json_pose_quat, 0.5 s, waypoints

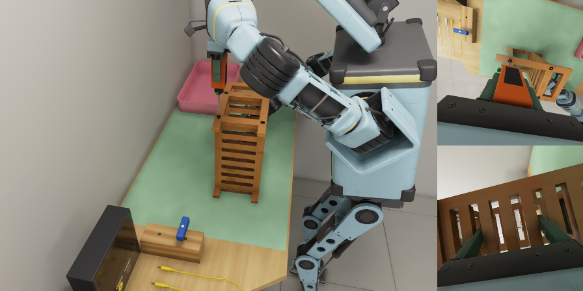R 398 -31 186, 35 94 0, 0 0 -100, 102. L 446 137 492, 0 2 -100, 10 -100 -2, 42. Base. Camera 163 1034 992, 23 -73 -64, -95 -30 0
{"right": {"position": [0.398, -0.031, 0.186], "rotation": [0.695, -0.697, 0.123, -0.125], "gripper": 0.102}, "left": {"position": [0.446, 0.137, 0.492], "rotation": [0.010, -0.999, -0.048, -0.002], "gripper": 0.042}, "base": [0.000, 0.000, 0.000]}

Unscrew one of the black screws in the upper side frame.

{"right": {"position": [0.396, -0.029, 0.185], "rotation": [0.696, -0.697, 0.118, -0.124], "gripper": 0.066}, "left": {"position": [0.405, 0.133, 0.511], "rotation": [0.010, -0.999, -0.048, 0.003], "gripper": 0.032}}
